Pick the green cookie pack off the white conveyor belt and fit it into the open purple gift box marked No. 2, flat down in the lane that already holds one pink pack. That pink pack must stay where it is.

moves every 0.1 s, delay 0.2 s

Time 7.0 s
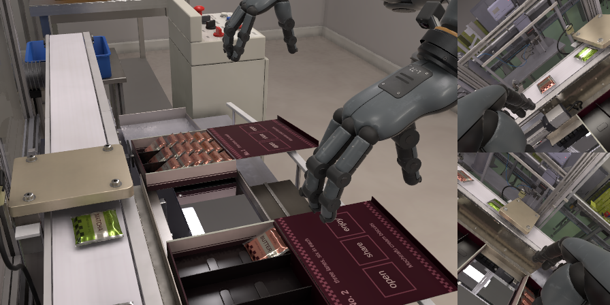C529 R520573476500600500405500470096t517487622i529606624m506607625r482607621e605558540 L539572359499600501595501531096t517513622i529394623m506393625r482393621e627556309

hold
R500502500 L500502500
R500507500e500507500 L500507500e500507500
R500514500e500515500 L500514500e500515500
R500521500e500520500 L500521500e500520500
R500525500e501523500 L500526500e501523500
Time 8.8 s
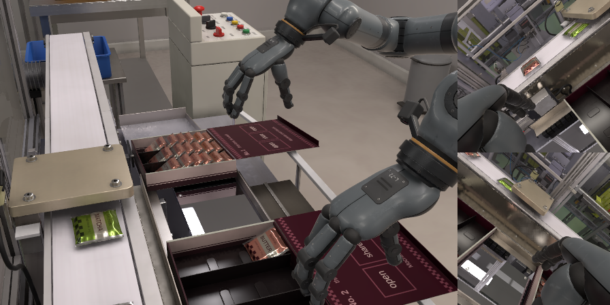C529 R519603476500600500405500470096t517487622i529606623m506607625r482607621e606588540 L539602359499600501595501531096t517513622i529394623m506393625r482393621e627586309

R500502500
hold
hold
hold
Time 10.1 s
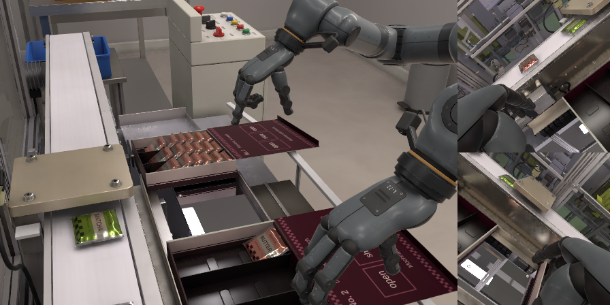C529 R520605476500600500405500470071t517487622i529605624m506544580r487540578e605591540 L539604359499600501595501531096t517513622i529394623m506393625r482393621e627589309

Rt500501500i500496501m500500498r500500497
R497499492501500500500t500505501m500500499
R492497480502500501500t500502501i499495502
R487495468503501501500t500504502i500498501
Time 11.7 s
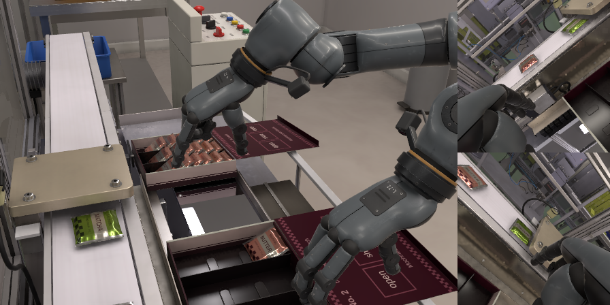C529 R492596415493598519403498475063t517492623i528600625m506544575r487540567e557581489 L539604359499600500595501531096t517513622i529394623m506393625r482393621e627589309

R457506465504500503500
R458509472504501502500 L500500500
R463509479503501502500
R471507485502500503500
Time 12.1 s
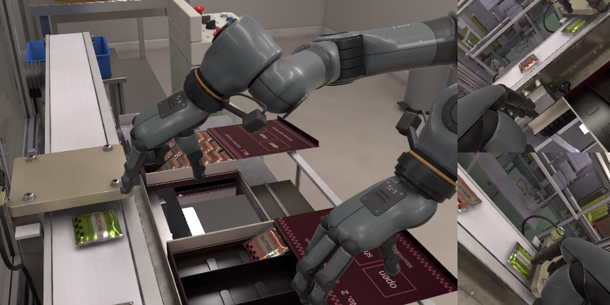C529 R475598400491596527403498477063t517492623i528600625m506544575r487540567e555574465 L539604359499600500595501531096t517513622i529394623m506393625r482393621e627589309

R478505490
R487504495500500502500
hold
hold
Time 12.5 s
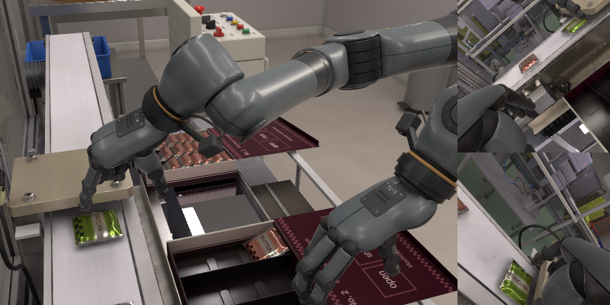C529 R465600396489595529403496477063t517492623i528600625m506544575r487540567e557570452 L539604359499600500595501531096t517513622i529394623m506393625r482393621e627589309

hold
hold
R501505503
R503511507
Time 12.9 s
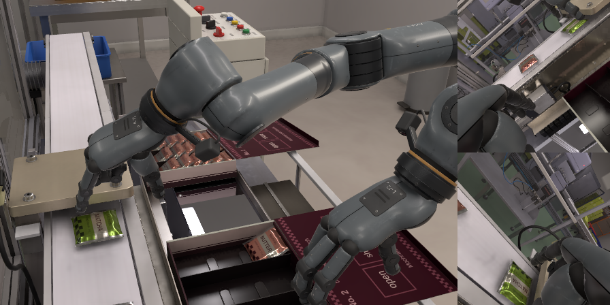C529 R465600396489595529403495477063t517492623i528600625m506544575r487540567e557570452 L539604359499600501595501531096t517513622i529394623m506393625r482393621e627589309

R504515510
R504515511
R503512507
R502509502
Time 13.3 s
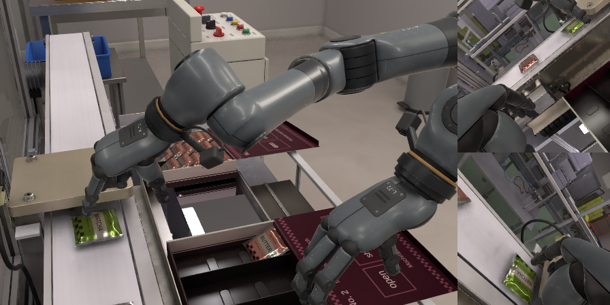C529 R466605399488595529403495477063t517492623i528600625m506544575r487540567e556575458 L539604359499600501595501531096t517513622i529394623m506393625r482393621e627589309

R501507499
R501506500
R500503501
R500502501
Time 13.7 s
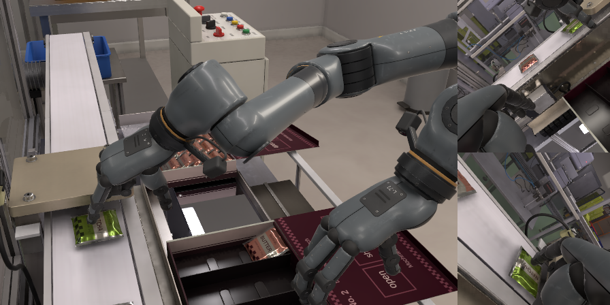C529 R467609400488595529403495477063t517492623i528600625m506544575r487540567e556577459 L539604359499600501595501531096t517513622i529394623m506393625r482393621e627589309

R500501500
R500501499
R500501500
hold
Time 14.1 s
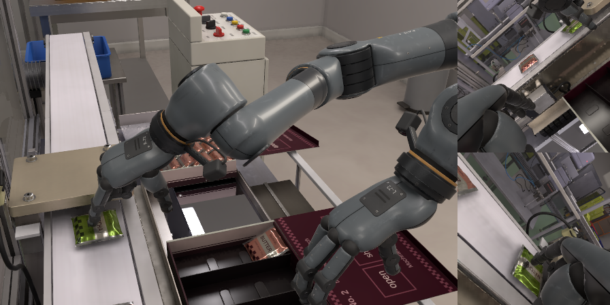C529 R467610400489595529403495477063t517492623i528600625m506544575r487540567e556577459 L539604359499600501595501531096t517513622i529394623m506393625r482393621e627589309

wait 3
R500500500
R500501500
R500502500
R501502500
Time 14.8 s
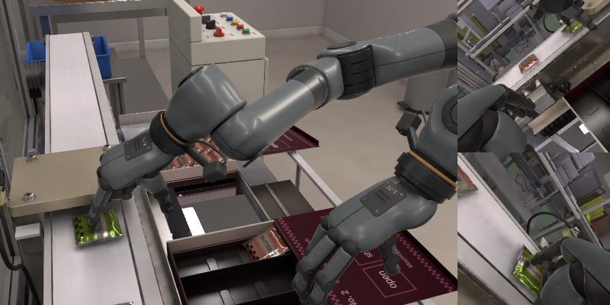C529 R467610400488595529403495477063t517492623i528600625m506544575r487540567e556578459 L539604359499600501595501531096t517513622i529394623m506393625r482393621e627589309

R501502500
R500502500
hold
hold
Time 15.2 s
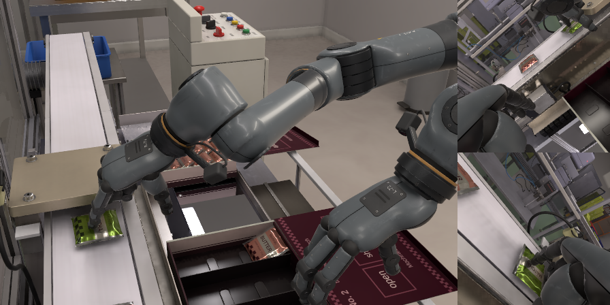C529 R467611400488595529403495477064t517492623i528600625m506544575r487540567e556578459 L539604359499600501595501531096t517513622i529394623m506393625r482393621e627589309

R500502499
R502502498
R503502495
R505502492499499499500
R507502489498499498500i500499500
R508502488496500497500
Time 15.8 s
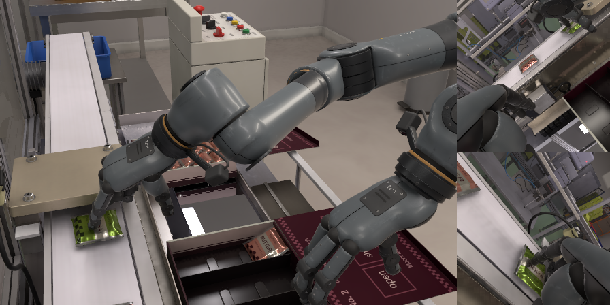C529 R467611399488595528403494477064t517492623i529601625m506544575r487540567e556578459 L539604359499600501595501531096t517513622i529394623m506393625r482393621e627589309

R508501488494500497500i500498500
R507501490494500497500
R506500492494500497500
R504500495495500498500
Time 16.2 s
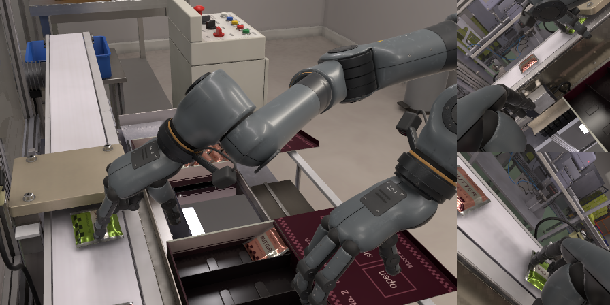C529 R471611393491597522403496477063t517492623i528600625m506544575r487540567e557579458 L539604359499600501595501531096t517513622i529394623m506393625r482393621e627589309

R502500497i500501500
hold
R501500499
hold
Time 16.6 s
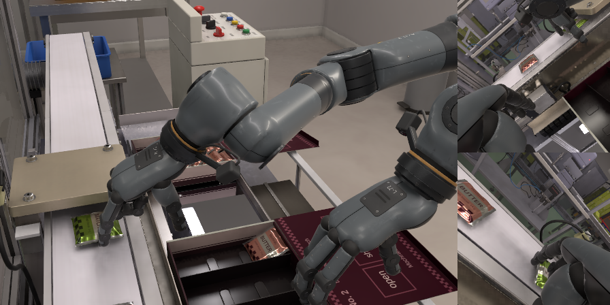C529 R472612391493598516403497477063t517492623i528600625m506544575r487540567e557580459 L539604359499600501595501531096t517513622i529394623m506393625r482393621e627589309

hold
R492495502500498500500t500503501i500498501
R483491503500497500500t500507502i500494502m500500499r500500499
R474492505501495500500t500503500i500497500m500500501r500499500
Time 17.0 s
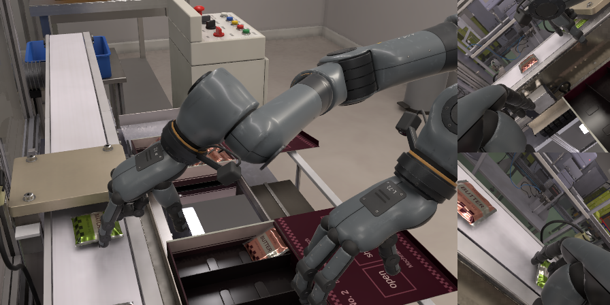C529 R472612391493598517403497477064t517492623i529601625m506544575r487540567e557579458 L539604359499600501595501531096t517513622i529394623m506393625r482393621e627589309

R469497505502493501500t500505501i500496501m500500499r500500499
R471500505t500512501i499489501m500500498r500500498
R478501504501497501500t500522501i498479501m500500497r500500497
R488501503t500518501i499482501m500500497r500500497
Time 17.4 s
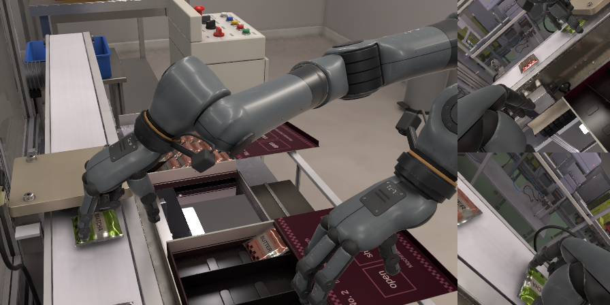C529 R461609393492598518405498469056t517498624i528596626m506544575r487540566e559572447 L539604359499600500595501531096t517513622i529394623m506393625r482393621e627589309

R496499501500500502500t500488498i501511498m500500502r500500502
hold
hold
R500501500
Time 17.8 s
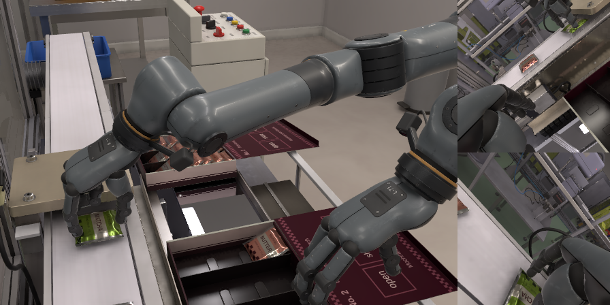C529 R457609394491598518405497468041t517508625i527586627m506544573r487540565e561569440 L539604359499600501595501531096t517513622i529394623m506393625r482393621e627589309

R501503500
R501506501
R500508501
R500507501
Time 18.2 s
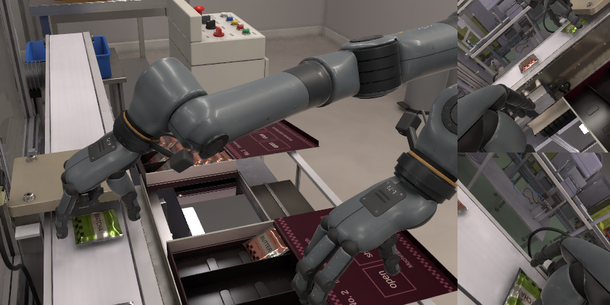C529 R457610394490598518405496468059t517495624i528597625m506544575r487540566e561570442 L539604359499600501595501531096t517513622i529394623m506393625r482393621e627589309

R501505500
R500505500
R500505500
R500504500
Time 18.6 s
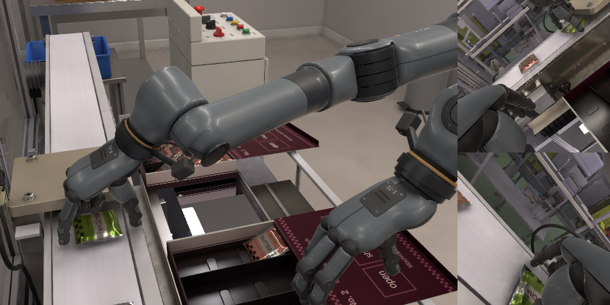C529 R457613395490598518405496468059t517495624i528597625m506544575r487540566e561572442 L539604359499600501595501531096t517513622i529394623m506393625r482393621e627589309

R500504500
hold
R500505500
hold
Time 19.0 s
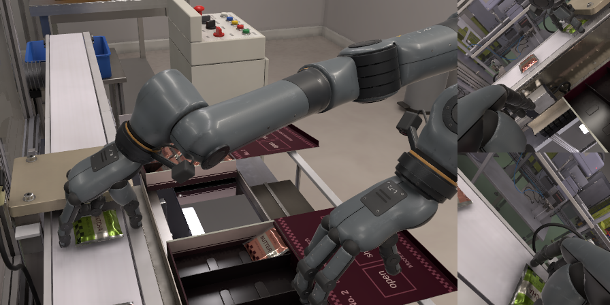C529 R457614394490598518405497468059t516495624i528597625m506544575r487540566e561571441 L539604359499600501595501531096t517513622i529394623m506393625r482393621e627589309

hold
Rt502499500
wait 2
R499505500501500500500t501505500i499495500
R499506500t501511500i499490500
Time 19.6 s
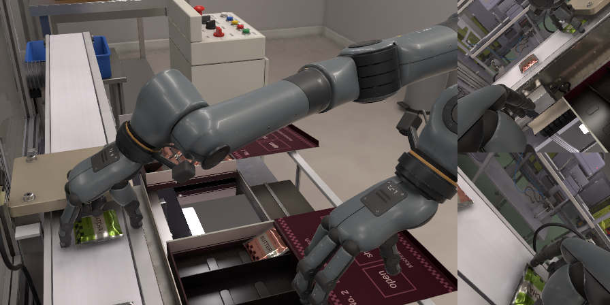C529 R457614394491598518405497468058t516496624i528597625m506544575r487540566e561572442 L539604359499600501595501531096t517513622i529394623m506393625r482393621e627589309

R499505500501500499500t501512500i499488500
Rt501513500i499487500e500491499 Le500500500
R498506501t501511500i499487500
Rt501504500i500494500
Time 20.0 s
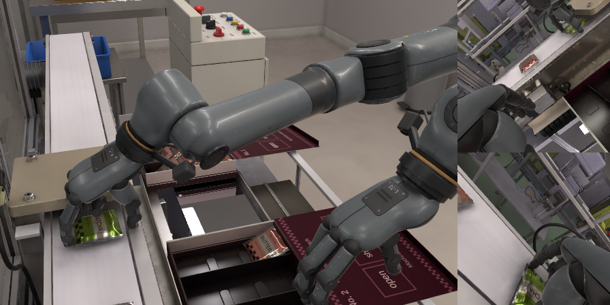C529 R457614394491598519405497468046t516505623i528592625m506544575r487540566e562570438 L540604359499600501595501531096t517513622i529394623m506393625r482393621e626590309

Rt501508500i500491500m500500497r500500497
Ri499490500
Rm500500497r500500497
R500505501m500500497r500500497
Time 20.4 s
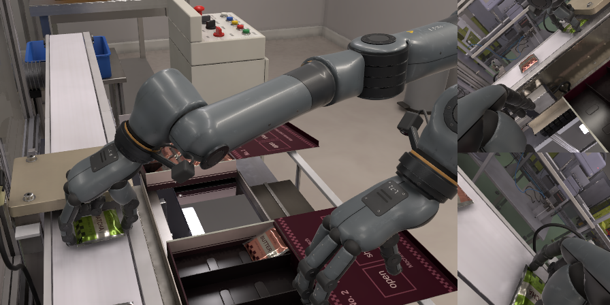C529 R457613394491598519405497468041t516509623i527588625m506544573r487540564e562568438 L540604359499600501595501531096t517513622i529394623m506393625r482393621e627589309

R500503501t501506500i499491500m500500497r500500497
R501501500i499492500m500500497e498496504 Le500500499
R502499497t501505500m500500497r500500497e495496507
R505497493m500500497r500501498e495497507
R508495489e497498504
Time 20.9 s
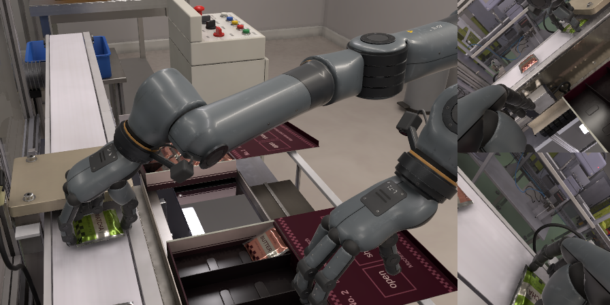C529 R457613394491598519405498468040t516509623i527587625m506544569r487540561e562567440 L539604359499600501595501531096t517513622i529394623m506393625r482393621e627589309

R509493488i500494500r500501499e497497503
R509491488r500501500e497494503
R508490491
R506490495
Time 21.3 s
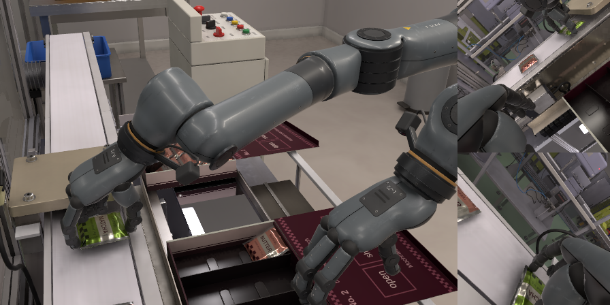C529 R460611389491598519405498468040t516509623i527587625m506544566r487541559e560566442 L539604359499600501595501531096t517513622i529394623m506393625r482393621e627589309

R503492498
hold
hold
hold
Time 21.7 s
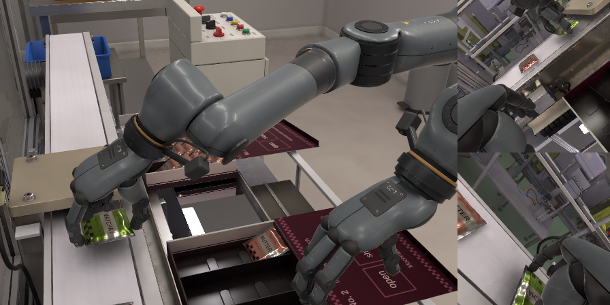C529 R462607387491598519405498468040t516509623i527587625m506544566r487542559e560564443 L539604359499600501595501531096t517513622i529394623m506393625r482393621e627589309

R507500502500500499500
R515499504
R523498509
R531497511
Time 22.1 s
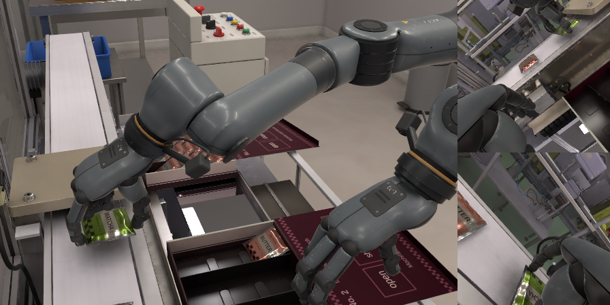C529 R464607388492598519405499468040t516509623i527587625m506544566r487542559e557564450 L539604359499600501595501531096t517513622i529394623m506393625r482393621e627589309

R539497514500501500500
R545498518500502499500
R545502524500502499500
R540506529500502499500e502500545
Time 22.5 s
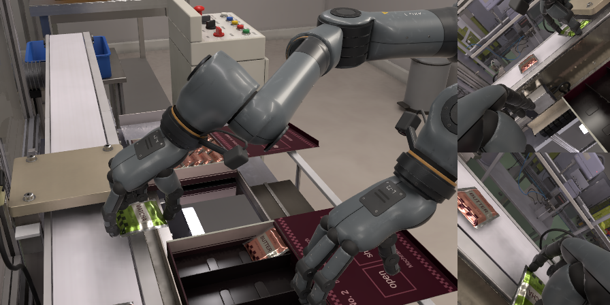C529 R478606393491598519405497469040t516509623i527587625m506544566r487542559e553564472 L539604359499600501595501531096t517513622i529394623m506393625r482393621e627589309

R532515534500502498500e505500543
R524523536501502498500e508505539 Le500500500
R517534530501502498500
R511541521500502499500
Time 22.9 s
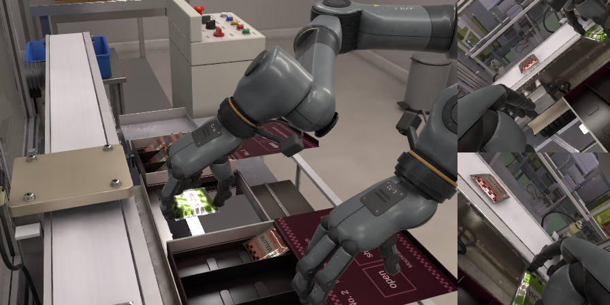C529 R493610406492598519404497472040t516509623i527587625m506544566r487542559e556566491 L539604359499600501595501531096t517513622i529394623m506393625r482393621e627589309

R505542511
R502536505501501499500
R501527501
R500519500
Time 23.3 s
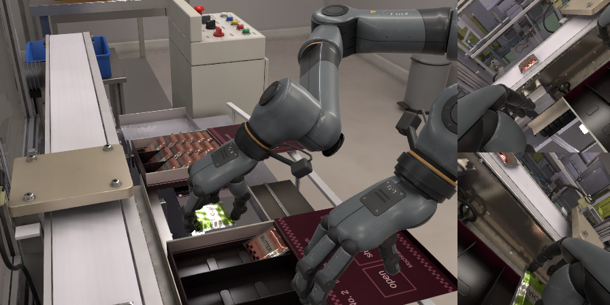C529 R497626413493598519404498474040t516509623i527587625m506544566r487542559e558573496 L539604359499600501595501531096t517513622i529394623m506393625r482393621e627589309

R501510499
hold
R500500500
hold
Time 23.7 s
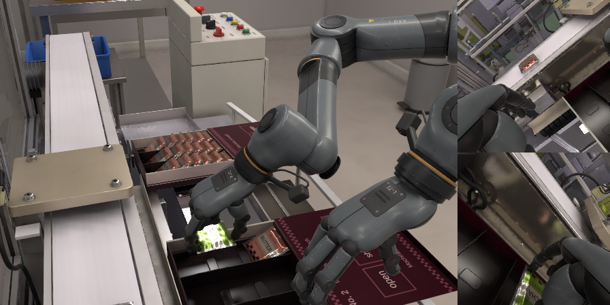C529 R497633413493598520403499474040t516509623i527587625m506544566r487542559e558575495 L539604359499600501595501531096t517513622i529394623m506393625r482393621e627589309

R499501501
R498506502499501500500
R498513502499502500500
R498519502500502500500
R499521501
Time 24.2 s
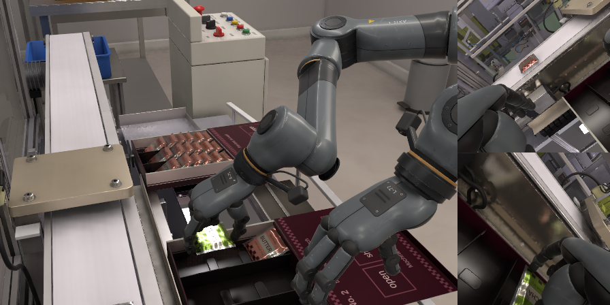C529 R496635414494598519403499475040t516509623i527587625m506544566r487542559e558577495 L539604359499600501595501531096t517513622i529394623m506393625r482393621e627589309

R499521500
R500519500
R500516501
R501512500
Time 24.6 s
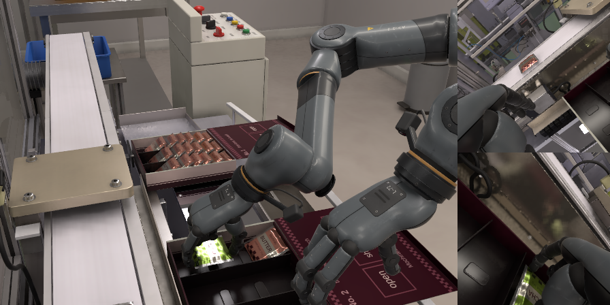C529 R496644414494598520403499476040t516509623i527587625m506544566r487542559e558581494 L539604359499600501595501531096t517513622i529394623m506393625r482393621e627589309

R501508500
R500506500
R500504500
R500504500
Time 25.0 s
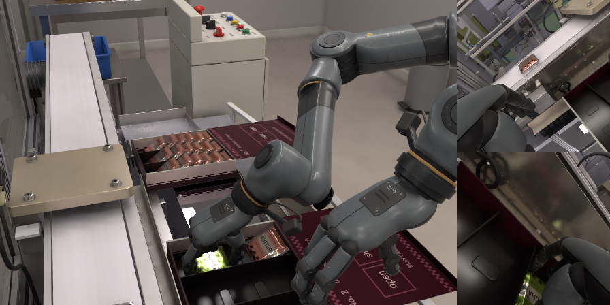C529 R496649414494598520403499476040t516509623i527587625m506544566r487542559e559583493 L539604359499600501595501531096t517513622i529394623m506393625r482393621e627589309

hold
R500503501
Ri500494500
R501501501t500504500
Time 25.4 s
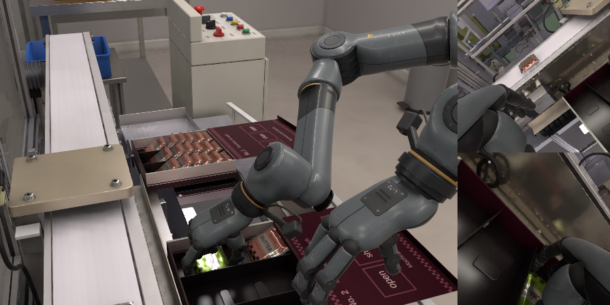C529 R496650414494598520403498476037t517511623i527585624m506544566r487542559e559584493 L539604359499600501595501531096t517513622i529394623m506393625r482393621e627589309

hold
Rt500505500i499495500
R500501500t501504500i500496500
R500500500t500501500i500499500
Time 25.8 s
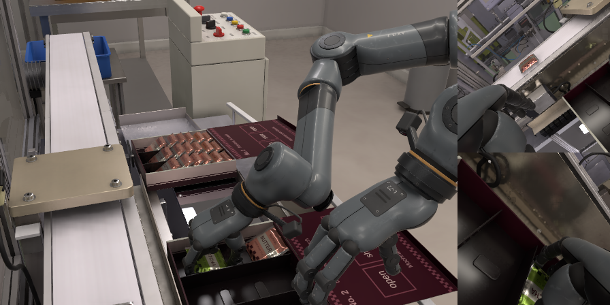C529 R496650414493598520403498476035t516512624i527583624m506544566r487542559e559584493 L539604359499600501595501531096t517513622i529394623m506393625r482393621e627589309

R500499500t500499500i500501500
R500496500t500498500i500502500
R500492500t500498500i500503500
R500484500t500496500i500505500m500500501r500500501
R500477501t501491500i501508500m500500504r500499503
